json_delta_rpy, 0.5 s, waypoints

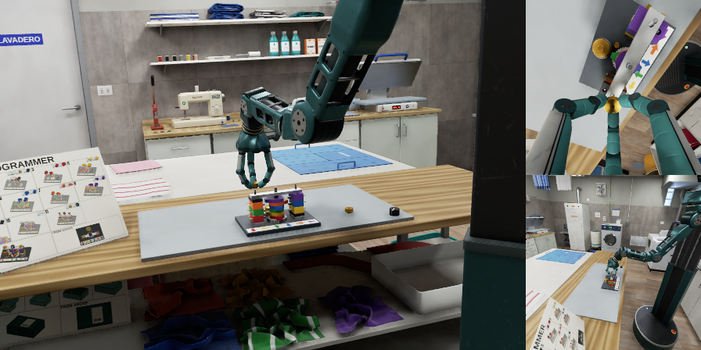R 530 -291 146, 2 -1 -100, -66 75 -2, 19, tips 0 -19 151, 15 9 151, -14 8 152. Base. Camera -143 789 473, 50 -83 -23, -86 -50 -5

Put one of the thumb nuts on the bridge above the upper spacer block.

{"arm": {"position": {"x": 0.2, "y": 0.3, "z": -15.4}, "rotation": {"roll": -0.1, "pitch": -0.2, "yaw": -8.1}, "grip": 0.03, "thumb": {"thumb_x": 0.0, "thumb_y": 20.0, "thumb_z": -11.1}, "index": {"index_x": -19.0, "index_y": -16.0, "index_z": -14.0}, "middle": {"middle_x": 19.0, "middle_y": -16.0, "middle_z": -14.0}}}
